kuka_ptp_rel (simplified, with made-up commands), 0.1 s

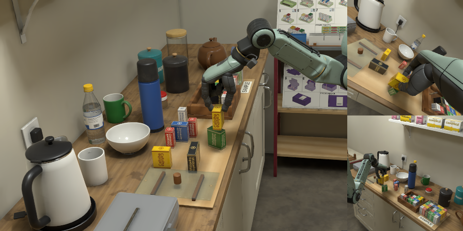R joints -18 8 118 -19 -91 24, 587 112 170, 4 -1 -100, 98 -21 4, 11, tips 19 34 148, 21 75 151, 8 53 77, -13 50 69. Torso joints 786. Camera 598 1454 776, 9 -90 -42, -99 -5 -9

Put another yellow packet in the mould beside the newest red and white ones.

PTP_REL {A1 3.30, A2 -0.62, A3 1.03, A4 1.95, A5 0.30, A6 -2.64}
GRIP(0.0)
